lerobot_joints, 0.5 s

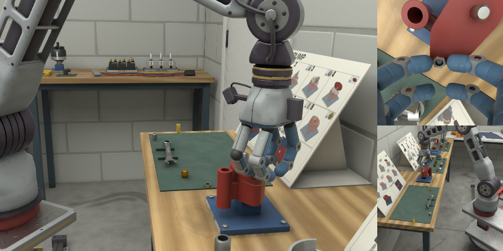R joints 85 26 89 0 65 -67, 371 -577 99, 0 0 -100, 95 -31 0, 14, tips 19 -15 131, 18 15 131, -18 14 130, -18 -14 130. Torso joints 231. Camera -215 -723 343, 87 42 -26, 44 -90 2
{"j1.pos": 84.9, "j2.pos": 25.8, "j3.pos": 89.2, "j4.pos": -0.1, "j5.pos": 64.8, "j6.pos": -67.0, "grip.pos": 11, "thumb_x.pos": 18.8, "thumb_y.pos": -15.0, "thumb_z.pos": 130.6, "index_x.pos": 18.4, "index_y.pos": 15.1, "index_z.pos": 130.8, "middle_x.pos": -18.4, "middle_y.pos": 13.9, "middle_z.pos": 130.3, "ring_x.pos": -18.4, "ring_y.pos": -14.0, "ring_z.pos": 130.1, "t1.pos": 230.6}

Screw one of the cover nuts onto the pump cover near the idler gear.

{"j1.pos": 83.2, "j2.pos": 25.5, "j3.pos": 89.7, "j4.pos": 0.1, "j5.pos": 64.7, "j6.pos": -129.2, "grip.pos": 8, "thumb_x.pos": 18.8, "thumb_y.pos": -11.3, "thumb_z.pos": 130.4, "index_x.pos": 18.4, "index_y.pos": 11.5, "index_z.pos": 130.8, "middle_x.pos": -18.4, "middle_y.pos": 11.1, "middle_z.pos": 130.4, "ring_x.pos": -18.4, "ring_y.pos": -11.7, "ring_z.pos": 130.2, "t1.pos": 230.6}
